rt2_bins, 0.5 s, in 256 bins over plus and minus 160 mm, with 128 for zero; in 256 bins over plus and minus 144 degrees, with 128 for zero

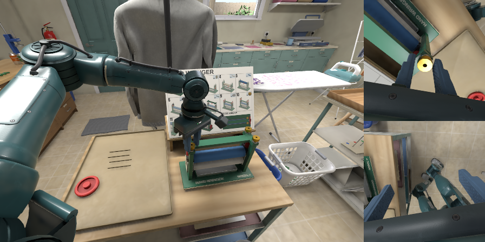R 337 -300 347, 0 0 -100, -69 -72 0, 110. L 441 125 211, 0 0 -100, -89 45 0, 30. Base. Head 21 36. Camera 111 32 563, 75 29 -59, 36 -93 0

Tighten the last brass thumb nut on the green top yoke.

0 128 128 128 128 128 128 0 128 128 128 128 128 142 255 128 128 128 128 128
